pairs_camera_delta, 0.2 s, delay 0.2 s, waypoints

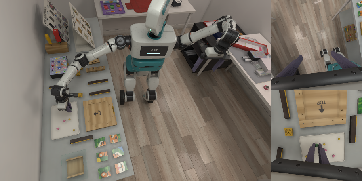R -479 138 1075, -11 52 85, 3 85 -52, 15. L 440 -137 953, -10 51 85, -99 4 -15, 128. Base. Camera 1121, 10 -51 -85

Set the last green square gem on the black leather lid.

R: position x=-39 y=-101 z=+45 rotation rx=-2.1 ry=+12.6 rz=+19.4 grip=-2 | L: position x=-1 y=+0 z=+0 rotation rx=-0.1 ry=+0.0 rz=+0.0 | base forward=+0 left=+0 turn_left=+0.0
